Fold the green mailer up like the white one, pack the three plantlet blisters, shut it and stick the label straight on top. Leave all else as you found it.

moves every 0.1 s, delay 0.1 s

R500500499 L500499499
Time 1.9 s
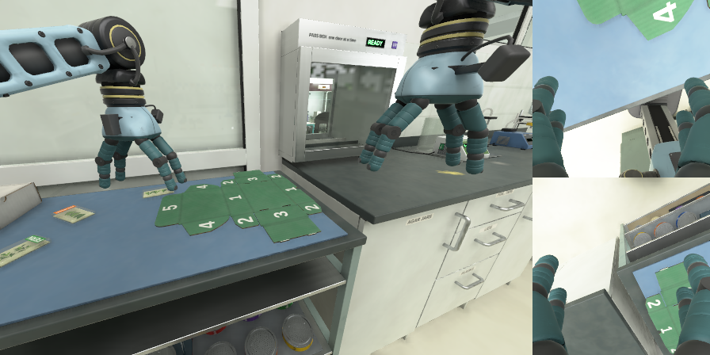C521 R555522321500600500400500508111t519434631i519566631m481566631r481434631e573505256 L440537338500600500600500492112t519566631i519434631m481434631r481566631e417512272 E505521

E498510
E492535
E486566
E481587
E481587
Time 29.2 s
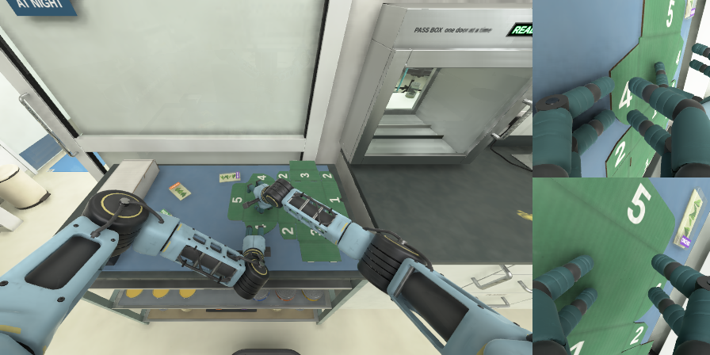C545 R490654373465576555459435564052t518468631i519536631m481536631r481467631e560600287 L490658334499558581500419558011t519514631i519487631m481487631r481514631e430580297 E500545

Rt500483501 L499502514
Rt500482500r500481500 L499501513
Rt501481500 L499498511m500498501
Rt501480500r500480500 L499495511i500498501m500498501
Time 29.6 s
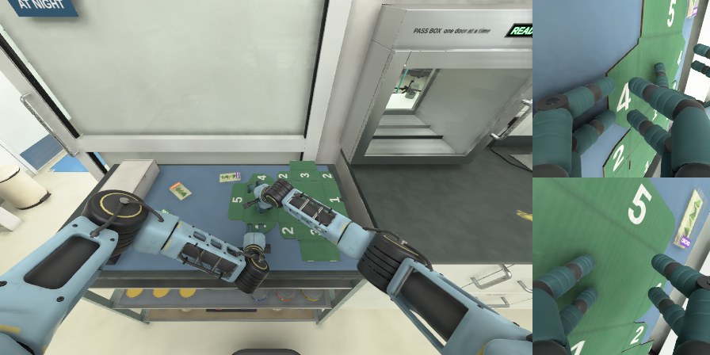C545 R490654374465576555459435564051t518468631i519536631m481536631r481468631e560600288 L490658337499559581500419559011t519514631i519487631m481487631r481514631e430580298 E500545

Rt501480500r500479500 L499493510
Rt501479499 L499491510
Rt501479499r500479499 L499489510i500504499
R501512499t501479499r500479499 L499487511i500507499m500506499
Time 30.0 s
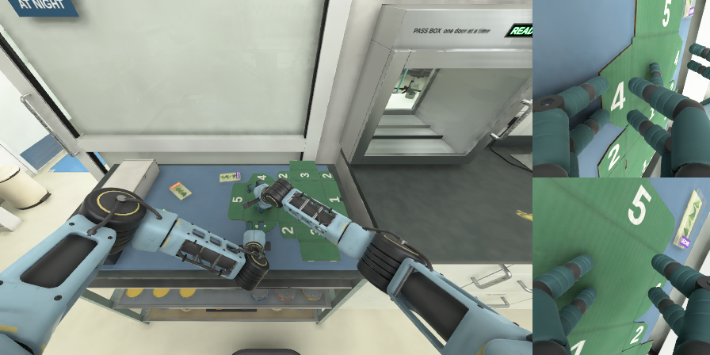C545 R490654373465576555459435564053t518466631i519536631m481536631r481466631e560600288 L490656338499559580500420559018t519514631i519480632m481480632r481514631e429578298 E500545

Rr500479499 L499486513i500509498m500508498
Rt501479499 L499488510504500500500i500510498m500510498
Rr500478499 L499492503508500499500i500511497m500511497
L499497496512500499500t500502500i500509497m500508497r500503500
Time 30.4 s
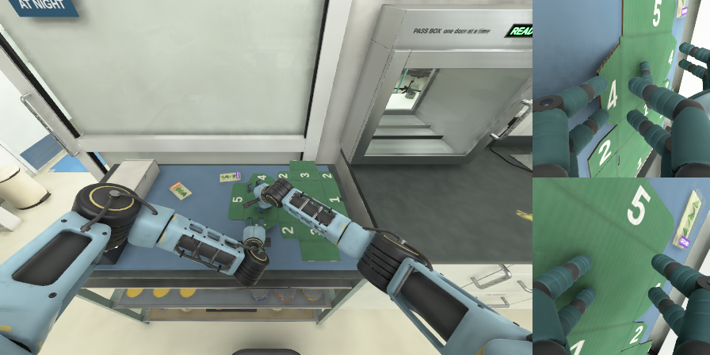C545 R490654374465576555459435564054t519466631i519536631m481536631r481466631e560600289 L490652339499559580500420559017t519514631i519481632m481481632r481514631e428576299 E500545

Rt501478498r500478498 L499500489514500500500m500505498
L499506484513500500500t500507500i500495500m500494500r500507500
L500513485510500500500i500491501m500492501e507525492
L500516489m500492501e503525491
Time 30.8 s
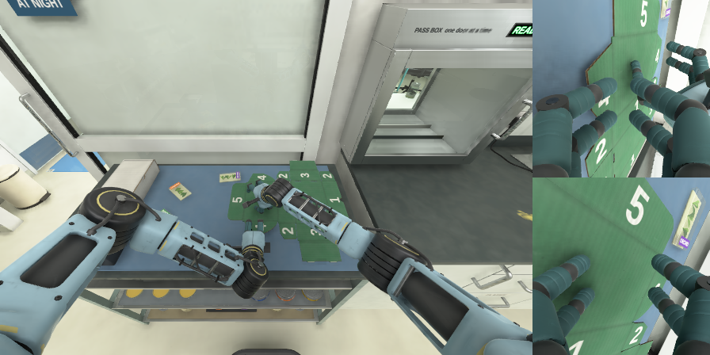C545 R490654373465576554459435564055t519464631i519536631m481536631r481464631e560600288 L490651336500549587500413549013t519517631i519488630m481487630r481517631e430579297 E500545

Rr500479499 L500513495i500495501m500495501
L500506498501500500500
hold
L500501500
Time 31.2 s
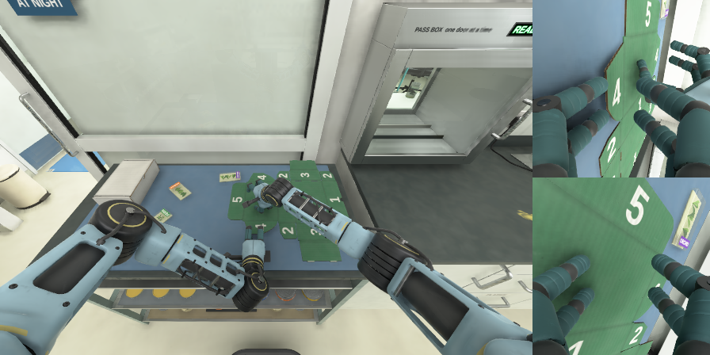C545 R490653373465576554459435564055t519464631i519536631m481536631r481464631e560600288 L490654333499544590500410544025t519521631i519480631m481480631r481521631e430585295 E500545

Rt500479499
L500501501
L500503505497500500500i500499500
L499505510495500500500
L499505515495500500500
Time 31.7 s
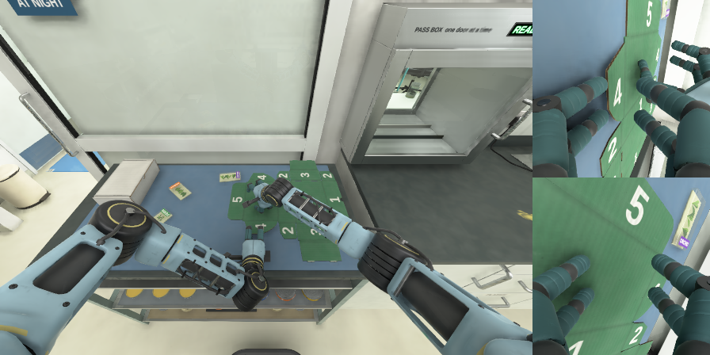C545 R490653373465576555459435564055t519464631i519536631m481536631r481464631e560600288 L490655333500545589500411545026t519521631i519479631m481479631r481521631e430585295 E500545

L499504517498499500500
L499499515504499500500
Rt501479500 L499494511509500500500m500499500
L499490509513500500500
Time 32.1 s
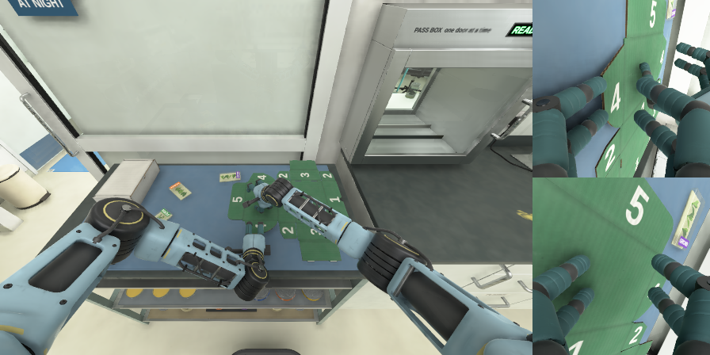C545 R490653373465576555459435564055t518464631i519536631m481536631r481464631e560600288 L490655337499548588500412548027t519521631i519478631m481479631r481521631e430583296 E500545

L499488510514500500500
Rr500479499 L499488512515500500500m500501500e503507497
L499490515514500500500m500501500e501511495
Rt501479498 L499498517508500500500e499510495
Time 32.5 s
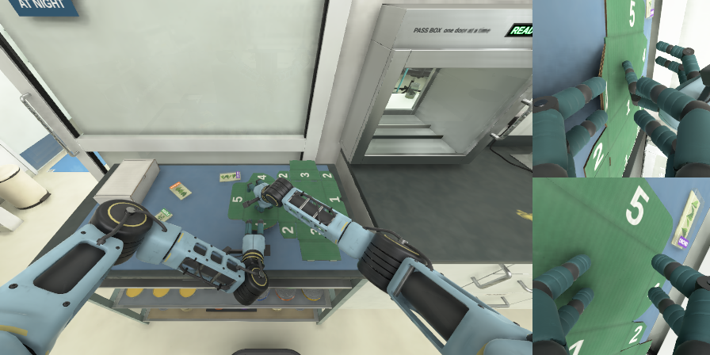C545 R490653374465576555459435564055t518464632i519536631m481536631r481463631e560600289 L490651339499536593500407536026t519521631i519479630m481479630r481521631e431584296 E500545

L499507518501499500500i500499501m500499501
L499512519497500500500i500498502m500498502
R502513498t501479498r500480499 L500511516i500500501m500500501r500499500
R502504498 L500505512t500496499i500506498m500506498r500494498
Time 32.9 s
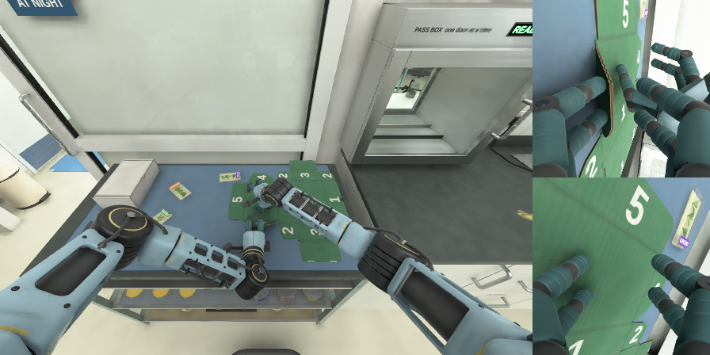C545 R490653373465576555459435564055t519464632i519536631m481536631r481463631e560600288 L490652343499533594500406533027t519521631i519478631m481478631r481521631e430587294 E500545

R504492498 L500499508t500492498i500513496m500513496r500487496
R512470497r500481499 Lt500485495i500524490m500523490r500478491
R524449494t500500499i500495500m500495500r500501500 Lt500480491i500532483m500532483r500471484
R538434491t499520499i500483497m500483497r500526498 Lt500489495i500521489m500521490r500483491
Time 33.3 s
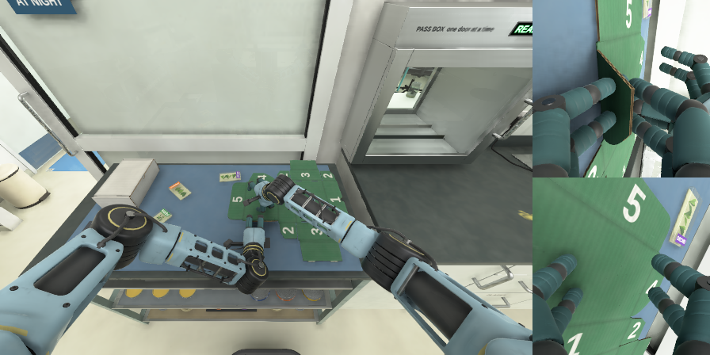C545 R492648372466577554459436565070t519449631i519536631m481536631r481449631e562599287 L490653344499535594500406535003t519510627i519491627m481490627r481507627e431586293 E500545

R550430487t499533497i500470492m500470492r500543493 Li500513493
R558432487t500532493i500465486m500465486r500545485 Li500514492m500518490r500486492
R564436487t500494501i500515502m500515502r500491501 Lt500492496i500515491m500519489r500485491
R569445488e557478486 Li500516491m500520488r500483491
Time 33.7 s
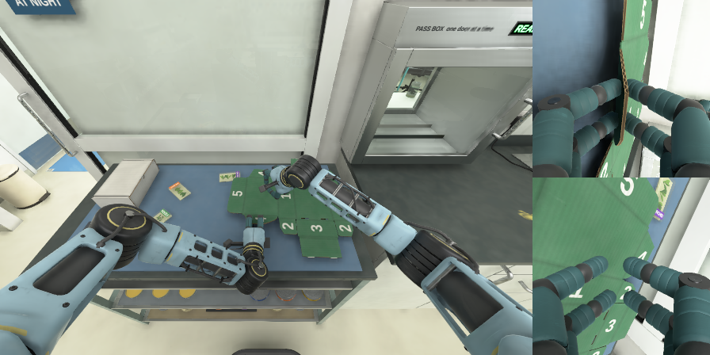C545 R506627369465576555459435565006t519484627i519506623m481506623r481492624e578596286 L490652344499534594500406534000t519508626i519494626m481492627r481506625e430586293 E500545

R575453487r500474506 Lt500491495i500517490m500521487r500483490
R580460486 Lt500490495i500518489m500522486r500482489
R578465485 Lr500481489
R558475488
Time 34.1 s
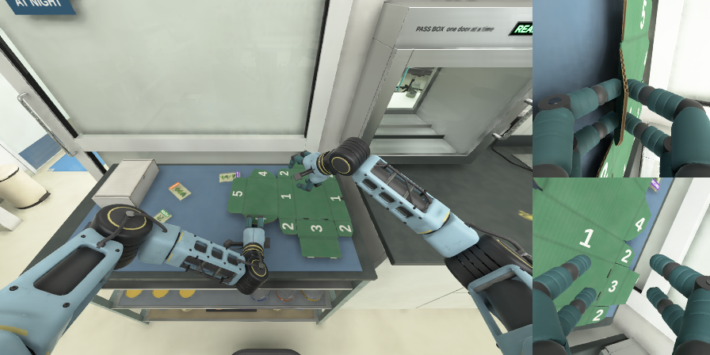C545 R530613365465576555459435564054t519464631i519535631m481535631r481465631e596590280 L490653344500534594500406534000t519508626i519494626m481492627r481505626e430586293 E500545

hold
hold
hold
hold
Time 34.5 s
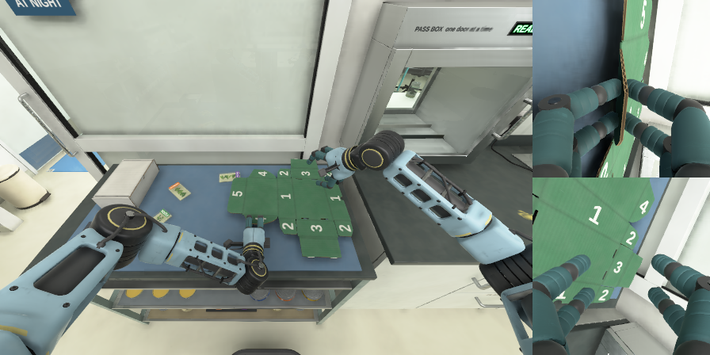C545 R541608363465576554459436565055t519464631i519536631m481536631r481464631e605586275 L490653344499534594500406534000t519508626i519494626m481492627r481505626e430586293 E500545

hold
R500499498
hold
R500500498 L499499498
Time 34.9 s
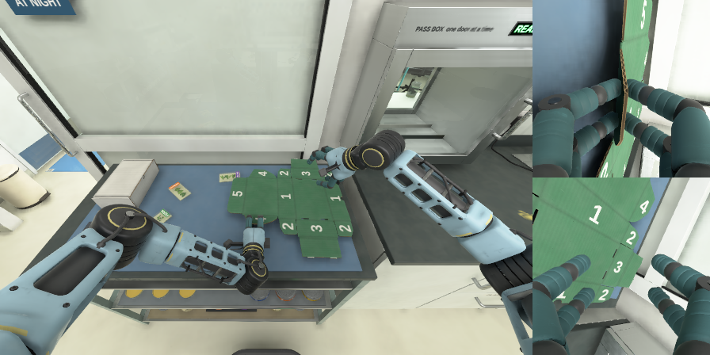C545 R541608363465577554459436565055t519464631i519536631m481536631r481464631e605586275 L490653344499534594500406534000t519508626i519494626m481492627r481505626e430586293 E500545

L498499498m500523485
hold
hold
hold
R525498500503492490500 L500482494509500500500
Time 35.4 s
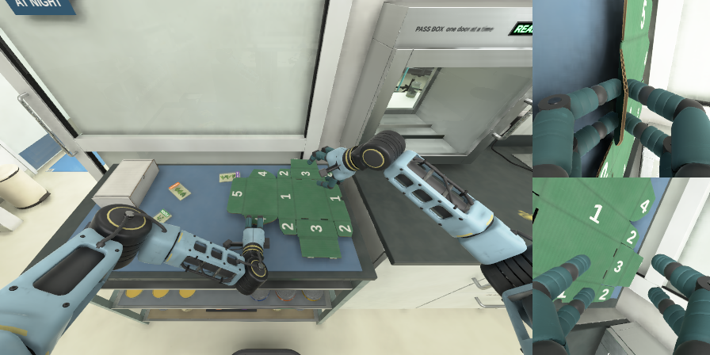C545 R541608363465577554459436565055t519464631i519536631m481536631r481464631e606586274 L490652344499534594500406534000t519508626i519494626m481492627r481505626e430586293 E500545

R550498501506485480500 L500466489518500500500e499502499
R573497502509479472500 L500450486523500500500e494504497
R580497501510476469500 L500445487523499499500e487508493
R582497502510476468500 L499442488523499499500e483512490
